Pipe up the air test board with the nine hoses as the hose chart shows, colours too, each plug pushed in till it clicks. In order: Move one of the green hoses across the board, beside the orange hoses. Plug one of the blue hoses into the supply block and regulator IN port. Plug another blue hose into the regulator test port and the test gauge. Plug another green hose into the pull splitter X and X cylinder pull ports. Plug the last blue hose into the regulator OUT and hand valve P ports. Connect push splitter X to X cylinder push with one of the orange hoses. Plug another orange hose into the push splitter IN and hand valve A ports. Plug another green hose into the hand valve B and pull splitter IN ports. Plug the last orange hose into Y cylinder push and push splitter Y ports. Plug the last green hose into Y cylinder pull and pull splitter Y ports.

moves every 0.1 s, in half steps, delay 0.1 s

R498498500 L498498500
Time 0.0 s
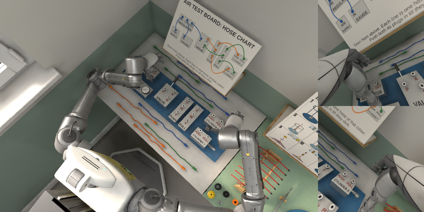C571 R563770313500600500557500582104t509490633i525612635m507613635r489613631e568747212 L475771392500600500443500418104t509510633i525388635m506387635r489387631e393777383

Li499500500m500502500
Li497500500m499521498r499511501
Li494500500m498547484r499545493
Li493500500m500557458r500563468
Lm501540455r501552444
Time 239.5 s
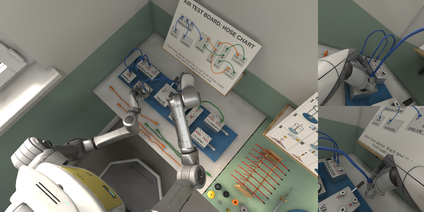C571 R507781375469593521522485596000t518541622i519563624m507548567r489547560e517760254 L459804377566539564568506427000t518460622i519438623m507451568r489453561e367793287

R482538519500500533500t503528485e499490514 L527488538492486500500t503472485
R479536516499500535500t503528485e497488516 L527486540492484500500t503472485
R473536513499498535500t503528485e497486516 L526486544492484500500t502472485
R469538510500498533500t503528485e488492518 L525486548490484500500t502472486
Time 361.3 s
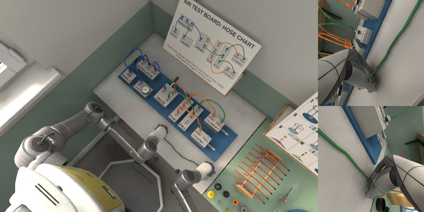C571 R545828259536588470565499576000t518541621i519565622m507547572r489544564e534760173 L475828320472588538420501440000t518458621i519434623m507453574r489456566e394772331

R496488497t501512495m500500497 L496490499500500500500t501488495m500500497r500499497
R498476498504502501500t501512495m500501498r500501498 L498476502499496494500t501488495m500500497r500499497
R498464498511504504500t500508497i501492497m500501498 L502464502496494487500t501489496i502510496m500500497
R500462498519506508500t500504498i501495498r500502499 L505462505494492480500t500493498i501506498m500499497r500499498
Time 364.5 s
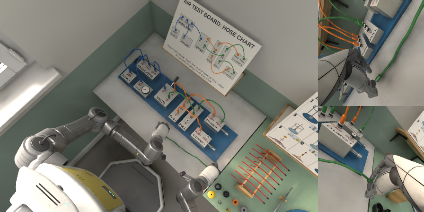C571 R546814262521598502575483564000t518541622i519565623m507549567r489547560e534753159 L476822320465588531434500425011t517468622i518430624m507453580r489456571e398775324

hold
L498510500
L498522500
L496528499
L496524499
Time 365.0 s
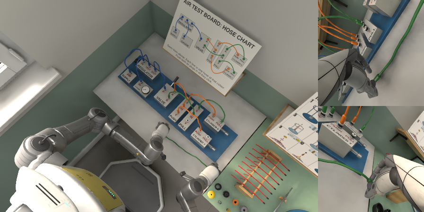C571 R546814262521598502575483564000t518541622i519565623m507549567r489547560e534753159 L476823320465588531434500425011t517468622i518430624m507453580r489456571e398775324

L496520499
L498514500
L498508500
hold
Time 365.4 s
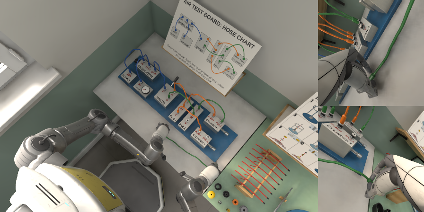C571 R546814262521598502575483564000t518541622i519565623m507549567r489547560e534753159 L476828320465588531434500425011t517468622i518430623m507453580r489456571e397776322

Li500500501
L498504500
Lt500499500
Lt501496500i501504501
L498506500
L496508499t501496500
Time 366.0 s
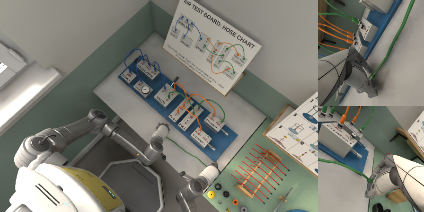C571 R546814262521598502575483564000t518541622i519565623m507549567r489547560e534753159 L476828320465588531434501425009t517467622i518431623m507453580r489456571e397776322

Lt501496500i501505500
Lt501496500
Lt501496500
Lt501496500
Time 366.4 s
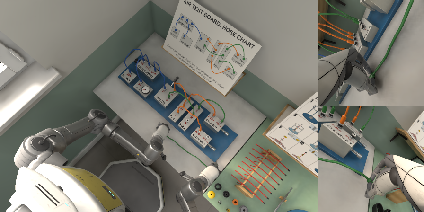C571 R546814262521598502575483564000t518541622i519565623m507549567r489547560e534753159 L477828320465588532434501425003t518462622i518432624m507453580r489456571e397776322

L494510497t501496500i501505500
Lt501496500
Lt500499500i500502500
Lt500494498i501507497m500500498r500500498
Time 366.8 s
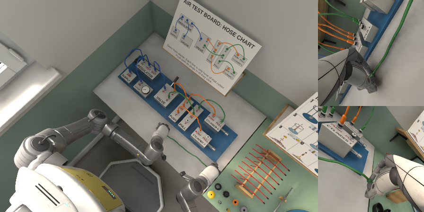C571 R546814262521598502575483564000t518541622i519565623m507549567r489547560e534753159 L477828320465588532434501425000t518459622i518433624m507453580r489456571e397776322

Lt501490496i502512495m500500496r500500497
Lt501488495i503514494r500500497
Lt501488495i502512495m500500497r500500497
Lt501488496m500500497r500500497
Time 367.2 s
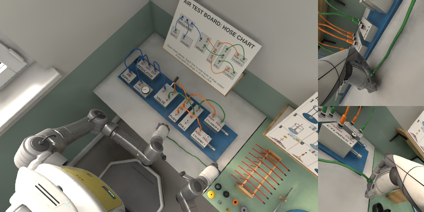C571 R546814262521598502575483564000t518541622i519565623m507549567r489547560e534753159 L476828320465588531434501425000t518458621i519435622m507453577r489456569e397776322

L496506499t501489496i502511496m500500497r500500497e503496505
Ri500496499 L496498499t501490497i502510497m500500497r500500497
Rm500500501 L496488499t501490497m500500497r500499497
R498498498504502501500r500499501 L498474500497498493500t501491497i501509497m500500497r500499497
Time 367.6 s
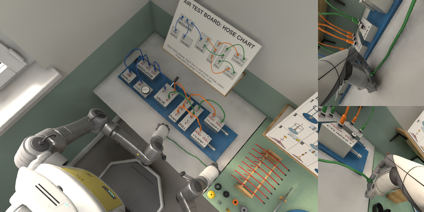C571 R546814262521598502575483564000t518541622i519565623m507549567r489547560e534753159 L476828320465588531434500425000t518458622i519435623m507453573r489456565e398776323

R499498494506502503500t501504499m500499502 L498462502497496485500t500494497i500505498m500500497r500499497
R499500494509502504500r500499501 L497458504496492479500t500497498i500502499m500499497r500499498
R500500498511504504500 L499460504497490475500t500496498r500499499
R500500502513506505500r500500501 L503462507496490471500t501495498i501504498
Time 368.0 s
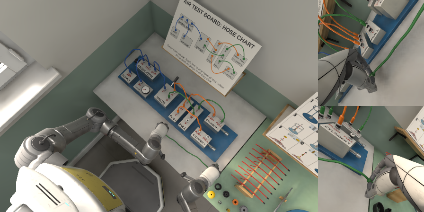C571 R547814262519598505576482563000t518541622i518565624m507548569r489546561e533753157 L477822320472592528437504423000t518459622i519435623m507452569r489455561e395776324

R499496506515506505500 L504466509496490469500t500496499i500503499e473500511
R498494508517504505500 L504470511496490469500m500500501
R498494508517504505500 L504474509496492469500r500500501
R500494510517506505500 L505476507494492466500i501504499
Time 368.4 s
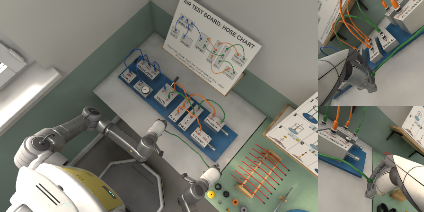C571 R547814263515598515579479558000t518541622i518565624m507548569r489546562e531754155 L479815322491597524444515418000t518459622i518434623m507452568r489454561e389776326

R500494512517506507500 L504478509494492466500t501495498m500500501
R499494514517506507500 L505482507496492467500
R499492514519504506500 L506484509496492467500t501494498i501505498e472504499
R499492516519504506500 L509486508494492466500t500495498i500504498e472504497
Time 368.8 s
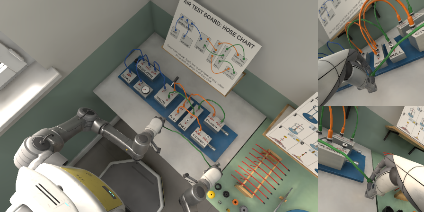C571 R547813266511596526582477552000t518541622i518565624m507548569r489546562e528756153 L481811323512597520454523414000t518458622i519434624m507452570r489454562e382778325

R499492518519504508500 L509486506492492466500t500496499e473506495
R498492520519506508500 L509490506492492466500e473508491
R500490520520506510500 L511490506492492466500e478508490
R500490522520506510500 L513492505492492468500t501495498
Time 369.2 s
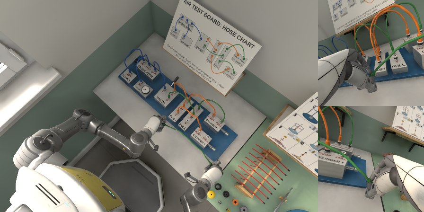C571 R547812270507593537585475547000t518541622i518565624m507548569r489546562e524759152 L484808325531594517464528411000t518458622i518434623m507452570r489454562e376779324

R499490524520504510500e487516506 L515494505490492467500t501496498
R499488526522506512500 L518496503490492467500
R499486528522506512500 L518498503488490467500t501495498i501505498
R496486530522506514500 L520500502488490469500t501496499i501504499
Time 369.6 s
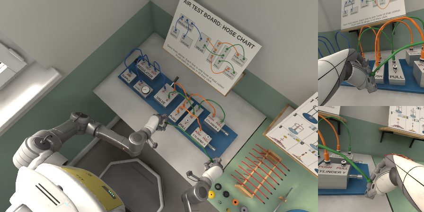C571 R547810276501586551589476539000t518541622i518565624m507548569r489546562e521762153 L489806326553584513477529407000t518459622i518434623m507452570r489454562e373781321

R498486532522504514500 L522500502488490469500t501495498e500510480
R497484534522504514500 L524500503486490469500e504510480
R497482538519506516500 L526500501486490469500e507512477
R494478540519506518500 L526500501485490471500e514514472
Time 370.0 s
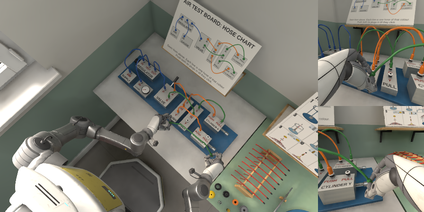C571 R547807283494577564592480533000t518541622i518565624m507548569r489546562e517767156 L495806326569571510490523403000t518458622i519434624m507452570r489454562e372784316

R494474542519506518500 L528498501483488472500t500496499e519512473
R492472543521506518500 L532496502481486474500
R491470547519506518500 L534496505480486476500m500500501
R491472547517506520500 L538496505482486476500r500500501
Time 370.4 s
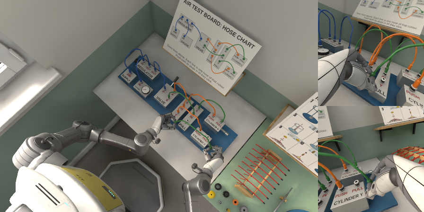C571 R546802292488566574596488526000t518541622i518565624m507548569r489546562e515772162 L502806327581558509502512401000t518459622i519434624m507452570r489454562e376786310

R491474545517506518500e499518538 L542496506484486479500t501495498
R490482541515506517500e493518535 L545498509485488485500t501496498
R491490535513506515500 L544502513488490489500t501495498m500500499
R495500524512504511500 L542506514493492495500t501494498i501506498r500500499
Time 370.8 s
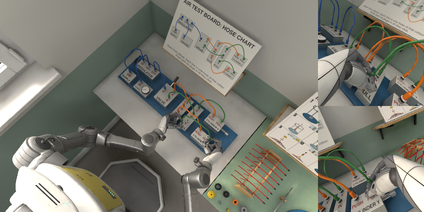C571 R544797302483555582598499521000t518541622i518565624m507548569r489546562e514776169 L511805328588547510512499401000t518458622i519434624m507452571r489454563e384788305

R497508514509502508500 L534508513t501493497i501507497m500500498r500499498e542492502
R497508506505502505500 L519504508t501492497
L506500503t501493497
Lt501496499i500503499
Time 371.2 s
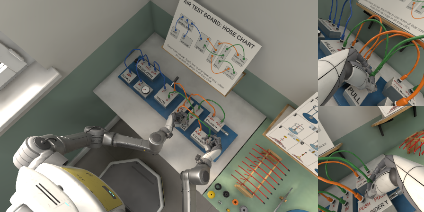C571 R544798306481549585598504519000t518541622i518565624m507548569r489546562e510780173 L519807331589545512516495401000t518458622i519435623m507452569r489453561e392787304

Lr500501500
Lm500500501r500501501
hold
R498498500
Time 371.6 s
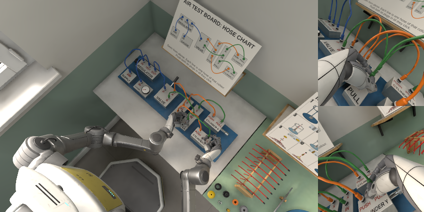C571 R544798306481548586598504519000t518541622i518565624m507548569r489546562e509780173 L519806331589545512516495401000t518459622i518434624m507452569r489454561e392787304

R498500500503500496500 L498500502502500502500
R500502500504500491500 L497504504507500505500
R500506500504500491500 L497508504509500506500
R498508502t500503499i501496498m500500501 L498510502
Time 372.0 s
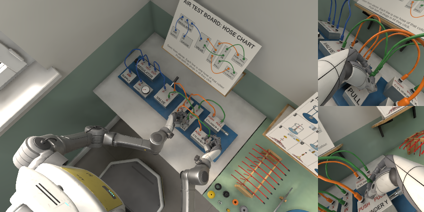C571 R544798306483548586598500519000t518541622i518565624m507548569r489546562e507781173 L519807331587547513516499401000t518459622i518434624m507452569r489454562e393786304

R498508500 L498510500
R498508500 L496510497
R498506500 L496508499
R496506499 L498508500
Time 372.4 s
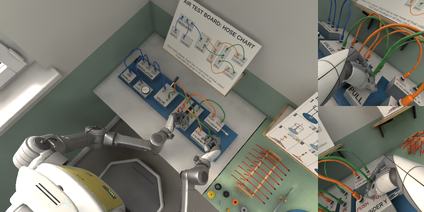C571 R544800306483547587598499519000t518541622i519565623m507548570r489546562e505783173 L519809331587547514516500401000t518459622i518434624m507452569r489454562e393786304

R498506500
Lt501495498i501504498
Rt500505498 Lt501494497i501505498
Rt501506498i501495498m500500499r500500499 Lt501493497i501506498m500500499r500499499
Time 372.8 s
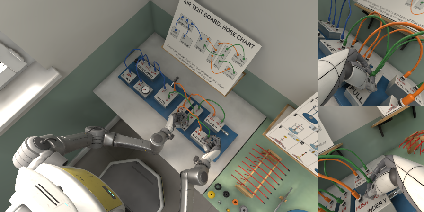C571 R544801306483547587598499519000t518540622i519565623m507548570r489546562e504783174 L519810331587547514516500401000t518458622i519435623m507452569r489454562e393786304

Rt501507498i501494498m500500498 Lt501492497i501507497
Rt500503499i500497499m500500499 Lt501496499i501504499
R498500500500498500500t500499500i499500500m500500501r500500501 L498500502500498500500t500500501i500499500m500500501r500501501
Ri500501500 Lt500501500
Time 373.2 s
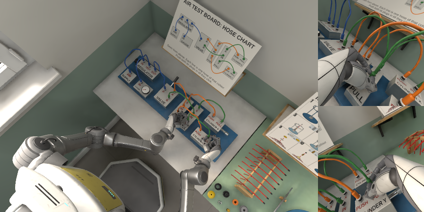C571 R544801306483547587598499519000t518540622i519565623m507548569r489546561e504783174 L519810331587547514516500401000t518458622i519435623m507452569r489453561e393786304

R498500500500500500500t500499500i500501500 L498500502500500500500
R497496504495502503500t500499500i500502500 L500496500498502502500t500501500i500499500
R499490506488502508500t500499500 L502490502491502506500t500502500i500498500
R499490506488500508500t500497500i500503500 L504488503488500508500t499504500i499496500
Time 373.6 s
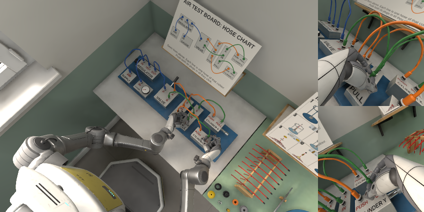C571 R544801306483548586598500519002t518539622i519566623m507548570r489546562e505783174 L519811332587548514516500401001t518460622i519433623m507452570r489454562e393786304

R499492504493498505500i500502500 L502492500493500505500
Rt500496500i500501500m500499503r500499502 Lt499505500i499499500m500501503r500501503
R496496499498500500500i500499500m500499506r500498505 Li500501500m500501506r500501505
R496498499m500500506r500499506 Li500502500m500500507r500501506
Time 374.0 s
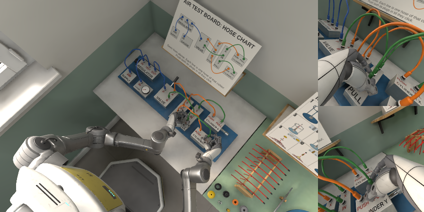C571 R544801307481552583598505520006t517535622i519569623m507547572r489545563e511780174 L520810332585552511516495401007t517465622i518430623m507452571r489455564e394786304

Rt500499500m500500506r500499506 Lm499500506r500501505
Rt501503500i500498500m499500505r500499505 Lt500496500i500503500m499500505r500501505
R498498500500498500500t501505500i500496500r500499503 Lt501495500i501505500
Lt501495500m500500502
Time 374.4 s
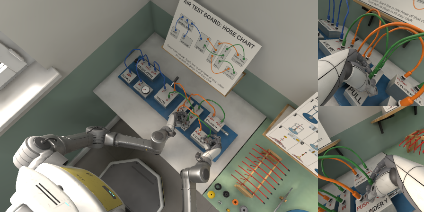C571 R544801307481552583598505519005t517536622i519567623m507547580r489543571e511779174 L519810332585552511516495401006t517464622i518432624m506453579r489457571e394786304

R498496500500500500500t501505500i500496500 Lt501495500i501505500
Rt500501500i500499500 Lt500499500i500501500
Rt501510496i502490495m500500498r500500498 Lt501490496i501510495m500500498r500500498
R498504500t502520490i504480488m500500496r500500497 L498504500t502480490i503520488m500500496r500500497
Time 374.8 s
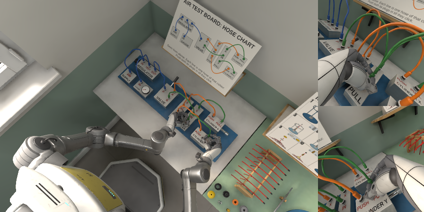C571 R544800307480552583598505520001t518539623i518565624m506547580r489543572e512779174 L519810332585552511516495401001t518461623i519435624m507453580r489457572e394786304

R496512499t503527486i505474483r500500497e497502504 L498512500t503472486i505526483r500500497e503498505
R496518499t503526488i505476485m500500497r500500497e493504503 L496516501t503474487m500500497r500500497e501498504
R500520500t503526488m500500497r500500497e491506504 L497520504t503474488i501524485m500500497r500500497e501498504
R500520500t503526488m500500497r500500497e489506504 L497520504t503474487m500500497r500500497
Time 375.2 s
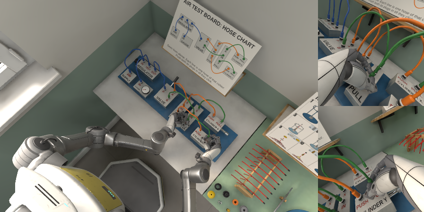C571 R544802307480552583598505520000t518540621i519563622m506547576r489543567e511780175 L519811332585551511516495401000t518460621i521437623m507453576r489456568e394786304

Rt503526487m500500497r500501497e491506502 L498518502t503473487m500500497r500500497
Rt503526487m500500497r500501497 L498516502t503473487i504524485m500500497r500499497
Rt503526487m500500497r500501497 Lt503473487m500500497r500499497
R498506498t503526488m500500497r500501497 L498506502t503473487m500500497r500499497
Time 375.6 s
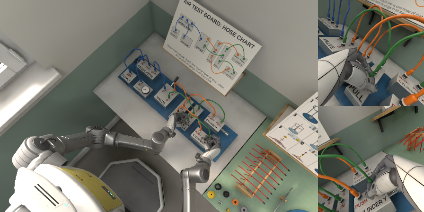C571 R544803307480552583598505520000t518540621i519563622m507547571r489544563e510780175 L520813332585551511516495401000t518460621i520437623m507453572r489456564e395786304

R498500498t503526488m500501497 L498502502t503473487m500499497r500499498
R498498500t503526488r500501498 L498498500t503473487r500499498
R498498500500502500500t503526487m500501499r500502499 Lt504473487r500499499
Rt503526487 L496500499t503473487m500499499r500499499
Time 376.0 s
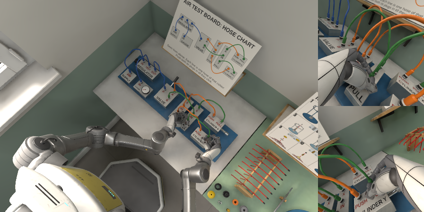C571 R544803307480552583598505520000t518540621i519563622m507548568r489546560e510780175 L520812332585551511516495401000t518460621i519437623m507452568r489454561e395786304

Rt503526487 Lt503473487
Rt503526487 Lt503473487
Rt501514495i502487494 Lt501486495i502513494
R498498500500498500500t500499500i500499500 L498500500500498500500t500501500i500501500
Ri500501500 L498500500i500499500
R498500500500500500500 L498500500500500500500
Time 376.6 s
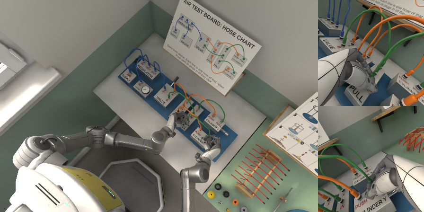C571 R544803307481552583598505519000t518540622i519563623m507548568r489547560e509780175 L519812332585551511516495401000t518460622i519437623m507451567r489454560e394786304

Rt500500499 Lt500500499
Rt500499500i500501500 Lt500501500i500500499
R500494490t499495500i499505500m500500501e512490490 L489496496t499505500i499496500m500501501r500501501
R501484472t498489500i498510500m500499506r500498505e514484472 L472486488t498511500i499490500m500501506r500502505
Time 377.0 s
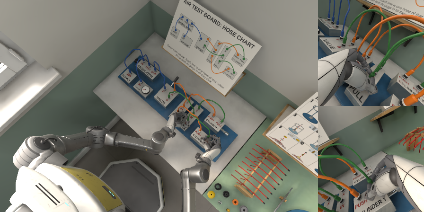C571 R544803307481552583598505519003t518538621i519565622m507548568r489547560e509780175 L519812332585551511516495401003t518462621i519435623m507451567r489454560e394786304

R497472451i499508501 L456474477i499490500m500502508r500503507
R488462437t499495501i499504501m500500507r500499506 L443464469t499506501i499495501m500502508r500502507
R478456435m500500506r500499506 L438458463i500500501m500500506r500500506e449512490
R469454441m500500505 L438454462m500499504r500500504e451510490
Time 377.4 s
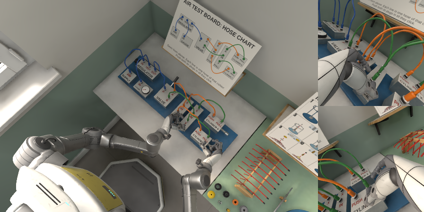C571 R544799298481552583598505519017t516528622i517574623m507547574r489545566e511776165 L512808328585552511516495401017t516472622i517425623m507454575r489457567e387788302

R467456449m500500503r500499504 L446456465i500501500e459508490
R470462455r500499502 L451460470e463506489
R474468464m500500501 L458466476m500500501
R481474472 L467472479
